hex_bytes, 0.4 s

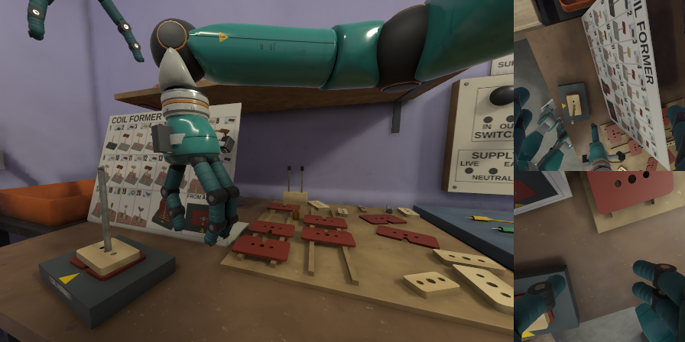R -84 99 232, 7 100 -5, 84 -9 -53, 64, tips 0 -41 145, 12 40 147, -12 40 146. L -319 -218 361, 4 99 14, 59 -14 79, 126, tips 0 75 145, 12 -74 147, -12 -74 147. Base. Head -3 6. Camera 182, 0 10 100, 100 0 0

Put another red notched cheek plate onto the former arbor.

8F588B8237F081C1A67CE800800800800800800800800800800800800800800800000800800800800800800800800800800800800800800
